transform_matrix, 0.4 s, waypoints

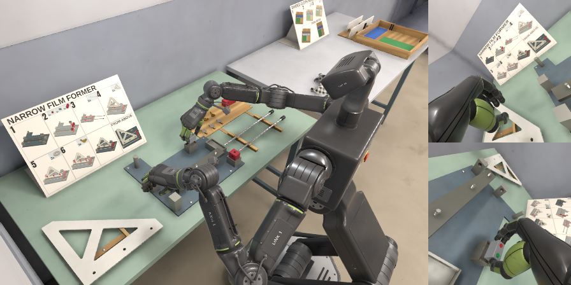R 570 95 88, 17 -3 -99, 11 99 -1, 35, tips 16 22 124, 24 72 125, 7 72 125, -10 42 56, -22 41 51. L 415 450 190, 33 18 -93, -94 -3 -34, 18, tips 15 -30 124, 21 -63 125, 4 -63 126, -12 -64 122, -28 -66 110. Base. Camera -91 891 980, 42 -62 -67, -80 -59 5
right matrix: -0.980 0.109 0.169 0.570 0.106 0.994 -0.026 0.095 -0.171 -0.008 -0.985 0.088; gripper: 0.035; thumb: 0.016 0.022 0.124; index: 0.024 0.072 0.125; middle: 0.007 0.072 0.125; ring: -0.010 0.042 0.056; little: -0.022 0.041 0.051
left matrix: 0.090 -0.938 0.333 0.415 -0.984 -0.032 0.177 0.450 -0.156 -0.344 -0.926 0.190; gripper: 0.018; thumb: 0.015 -0.030 0.124; index: 0.021 -0.063 0.125; middle: 0.004 -0.063 0.126; ring: -0.012 -0.064 0.122; little: -0.028 -0.066 0.110
base: 0.000 0.000 0.000

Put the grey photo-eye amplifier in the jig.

right matrix: -0.983 0.100 0.153 0.571 0.097 0.995 -0.033 0.097 -0.156 -0.018 -0.988 0.072; gripper: 0.020; thumb: 0.017 0.039 0.120; index: 0.023 0.064 0.124; middle: 0.006 0.064 0.123; little: -0.021 0.041 0.051
left matrix: 0.091 -0.939 0.333 0.415 -0.984 -0.032 0.176 0.450 -0.155 -0.344 -0.926 0.190; thumb: 0.015 -0.031 0.124; middle: 0.004 -0.064 0.125; ring: -0.013 -0.064 0.122; little: -0.028 -0.065 0.110
